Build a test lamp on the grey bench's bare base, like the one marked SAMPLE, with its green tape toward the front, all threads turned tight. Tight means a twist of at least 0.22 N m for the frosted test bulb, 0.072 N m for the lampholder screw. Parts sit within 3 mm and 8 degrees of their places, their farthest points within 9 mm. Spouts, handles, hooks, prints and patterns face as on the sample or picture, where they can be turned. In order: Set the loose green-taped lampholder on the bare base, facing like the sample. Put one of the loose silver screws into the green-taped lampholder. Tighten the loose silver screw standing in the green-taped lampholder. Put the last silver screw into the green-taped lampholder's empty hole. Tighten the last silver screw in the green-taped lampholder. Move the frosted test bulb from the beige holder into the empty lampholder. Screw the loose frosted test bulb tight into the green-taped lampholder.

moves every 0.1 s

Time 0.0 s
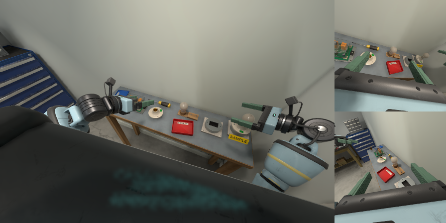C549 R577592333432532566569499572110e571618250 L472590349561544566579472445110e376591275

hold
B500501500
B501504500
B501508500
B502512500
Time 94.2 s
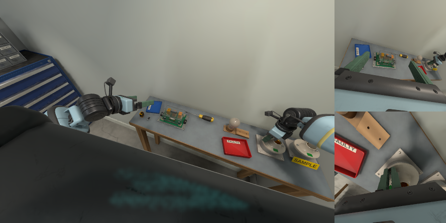C549 R639646326500600500589500546008e629566254 L472590349561544566579472445110e376591275

R503500499500558500500
R503500498500557499500
R502500498499558499500
R502500497499554499500
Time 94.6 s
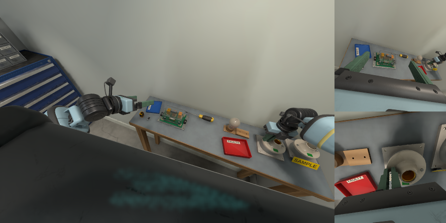C549 R640646326500600500593500464008e629566253 L472590349561544566579472445110e376591275

R501500497499534500500
R500500497499513500500
hold
hold
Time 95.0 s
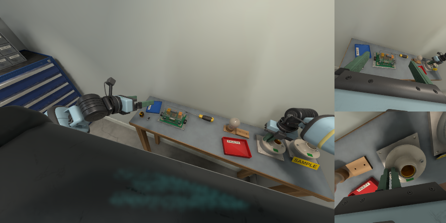C549 R640646326500600501584500446008e629567253 L472590349561544566579472445110e376591275

R498496501499475500510
R497493503500450500505
R496493503500440501500
R498497501500440500500
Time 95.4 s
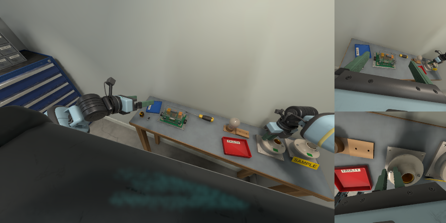C549 R640644327500600500599500511018e629566254 L472590349561544566579472445110e376591276

R497502500500440501500
R499502498500441501500
R500502497500441500500
R499502497500441500500e502496499
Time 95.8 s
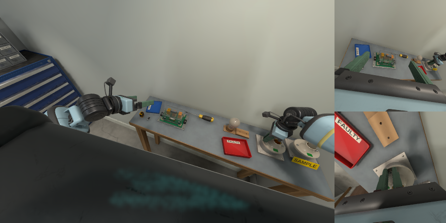C549 R639645326500600500555500583013e629566254 L472590349561544566579472445110e376591275

R499503497500440501500
R500503497500440501500
R500502497500441501500
R500501497500444500500
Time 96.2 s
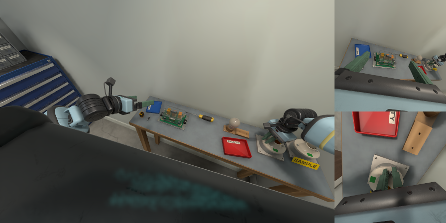C549 R639646325500600500472500596013e630565253 L472590348561544566579472445110e376591275

R500500498500465500500
R500500499500487500500
hold
hold
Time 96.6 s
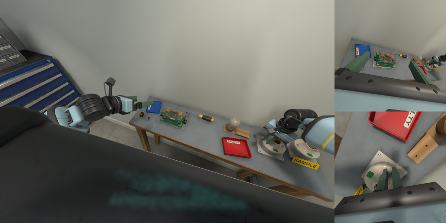C549 R639646324500600500452500588013e630565252 L472590348561544566579472445110e376591275

R500500501500505500487
R500500501500512500500
R500500501500530500500
R500500502500547500500
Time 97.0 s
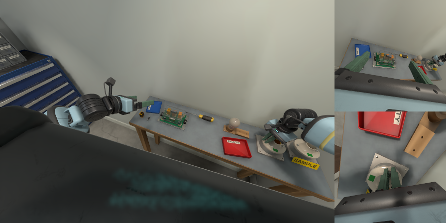C549 R639646325500600500482500598008e630565252 L472590348561544566579472445110e376591275

R500500502500556500500
R501500502500557499500
R502500502500557499500
R502500501500558500500
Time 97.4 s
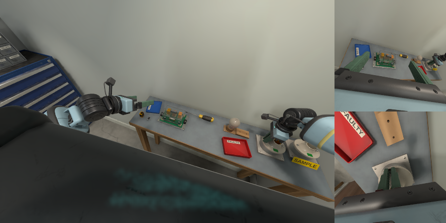C549 R639646326500600500561500579007e630566253 L472590348561544566579472445110e376591275

R502500501500559500500e499498502
R503500500499559499500
R503501499499559499500
R502500499500558499500
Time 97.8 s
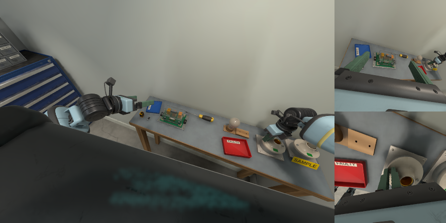C549 R640646326500600500600500506008e629566254 L472590349561544566579472445110e376591276

R502500498500558499500
R502500498500554500500
R501500499500535500500
hold
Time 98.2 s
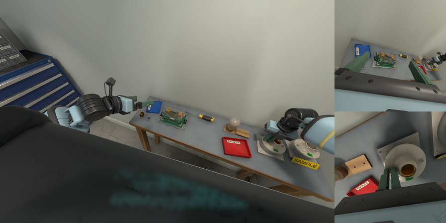C549 R640646325500600500585500447007e630566253 L472590349561544566579472445110e376591276

hold
hold
R500497503500478500510
R499494506500456500505
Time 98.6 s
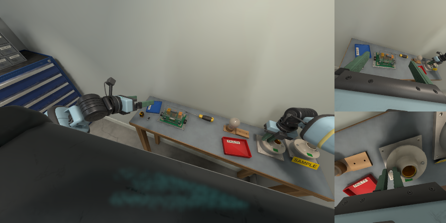C549 R640645326500600500594500465017e629566253 L472590349561544566579472445110e376591276

R500494505501447500500
R498498502500445500500
R498501500500445500500
R498502499500446500500
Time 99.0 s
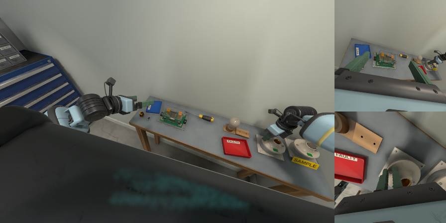C549 R639644327500600500590500543013e629566254 L472590349561544566579472445110e376591276

R499502498500446501500
R500503498500446501500
R501503498500446501500
R500503497500446500500
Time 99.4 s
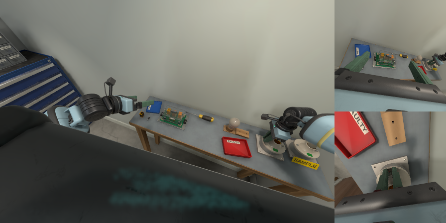C549 R639645326500600500532500595013e629566254 L472590349561544566579472445110e376591276

R501503496500446500500
R502503496500450500500e502497498
R503503497500468500500e502497500
hold
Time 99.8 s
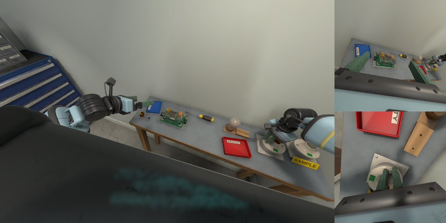C549 R639646325500600500475500597013e630565253 L472590349561544565579472445110e376591275

R501502500
R500500501500500500500
hold
hold
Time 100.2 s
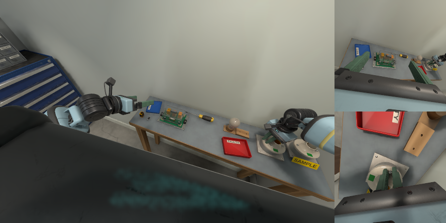C549 R639646325500600500475500597013e630565253 L472590349561544566579472445110e376591275

R500500500500500500488
hold
hold
hold
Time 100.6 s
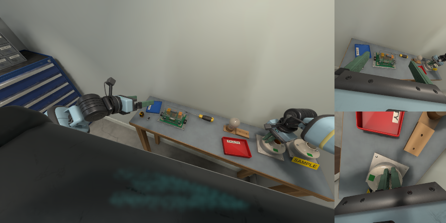C549 R639646325500600500475500597008e630565253 L472590349561544566579472445110e376591276

R500500500500504500500
R500500501500524500500
R500500501500547500500
R500500501500557500500
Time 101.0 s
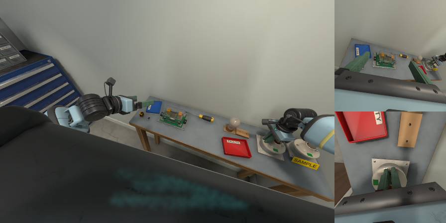C549 R639646325500600500519500598008e630565253 L472590349561544566579472445110e376591276

R500500502500559499500
R500500502500560499500
R501500501500556499500
R501500501500535500500
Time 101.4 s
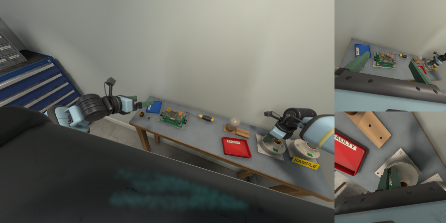C549 R640646326500600500584500554008e629566254 L472590349561544566579472445110e376591275

R501500500500514500500
hold
hold
R500500500500500500510
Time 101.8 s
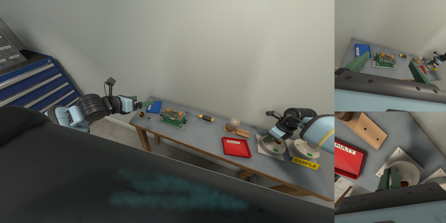C549 R640646326500600500587500550008e629566254 L472590349561544566579472445110e376591276

R500500500500500500505
hold
hold
R500498500500499500500
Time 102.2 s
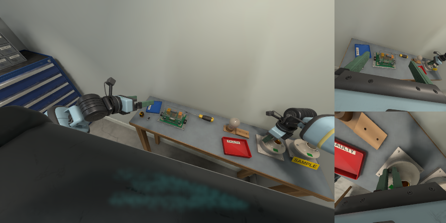C549 R640646326500600500587500550013e629566254 L472590349561544566579472445110e376591276

R500491500500494500500
R501483500500486500500
R508478497500474500500
R518478493500463500500
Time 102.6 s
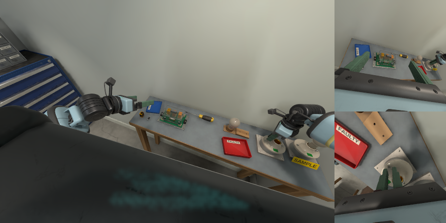C549 R642639325500600500569500572013e631563252 L472590349561544566579472445110e376591275

R529485488500457501500
R535495485500455501500
R535504485500454501500
R531510488500454500500
